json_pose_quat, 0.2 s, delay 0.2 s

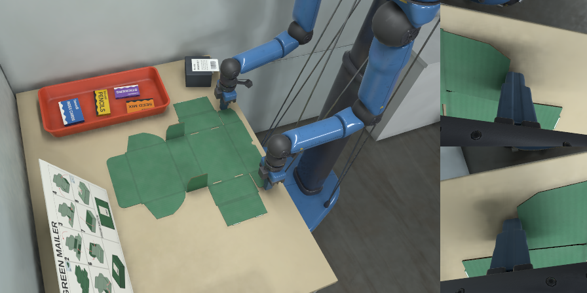R 344 -167 793, 0 -6 -100, -8 100 -6, 0. L 312 246 806, -1 6 -100, -8 99 6, 0. Base. Camera 795 851 1996, -25 -55 -80, -95 31 8
{"right": {"position": [0.344, -0.167, 0.793], "rotation": [0.002, 0.038, -0.999, 0.031], "gripper": 0.000}, "left": {"position": [0.312, 0.246, 0.806], "rotation": [0.002, 0.040, -0.999, -0.031], "gripper": 0.000}, "base": [0.000, 0.000, 0.000]}

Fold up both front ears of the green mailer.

{"right": {"position": [0.344, -0.166, 0.790], "rotation": [0.003, 0.039, -0.999, 0.025], "gripper": 0.001}, "left": {"position": [0.314, 0.223, 0.847], "rotation": [0.003, 0.039, -0.999, -0.025]}}
